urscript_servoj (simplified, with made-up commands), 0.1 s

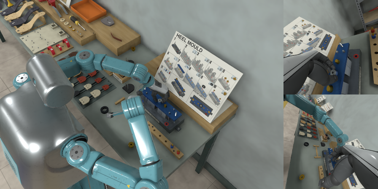R joints 121 73 -55 129 116 -89 21, 371 -236 292, 0 0 -100, 71 71 0, 71, tips 15 3 125, 24 90 126, 6 90 126. L joints 109 -9 -89 57 75 -59 30, 614 -157 110, 1 0 -100, -76 65 -1, 17, tips 15 -30 124, 24 -62 125, 6 -62 125. Torso joints 175. Base. Camera 2 -719 1176, 41 48 -78, 75 -66 -1
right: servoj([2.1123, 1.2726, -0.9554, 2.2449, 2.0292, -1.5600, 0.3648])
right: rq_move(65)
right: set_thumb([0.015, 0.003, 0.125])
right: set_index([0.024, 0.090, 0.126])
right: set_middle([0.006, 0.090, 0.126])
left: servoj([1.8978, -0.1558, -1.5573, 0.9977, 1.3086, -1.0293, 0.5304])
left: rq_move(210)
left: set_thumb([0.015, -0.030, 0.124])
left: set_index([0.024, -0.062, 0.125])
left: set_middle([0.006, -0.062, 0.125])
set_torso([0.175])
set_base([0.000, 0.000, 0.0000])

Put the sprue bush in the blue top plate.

right: rq_move(64)
left: rq_move(250)
left: set_thumb([0.015, -0.038, 0.122])
left: set_index([0.023, -0.057, 0.124])
left: set_middle([0.006, -0.057, 0.123])
